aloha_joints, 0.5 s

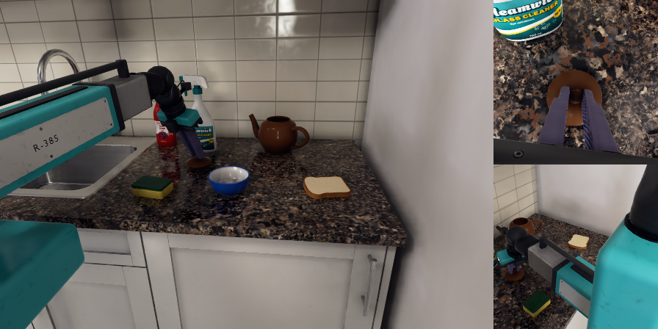R joints -78 95 97 -7 -71 16, 227 702 48, 19 38 -91, 89 -45 0, 19. Torso joints 625. Camera 515 -216 412, -13 91 -40, 99 13 -2
[-1.364, 1.662, 0.097, -0.116, -1.241, 0.275, 0.15, 0.625]

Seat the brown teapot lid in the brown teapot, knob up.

[-1.313, 1.782, 0.142, -0.091, -1.356, 0.211, 0.00, 0.625]
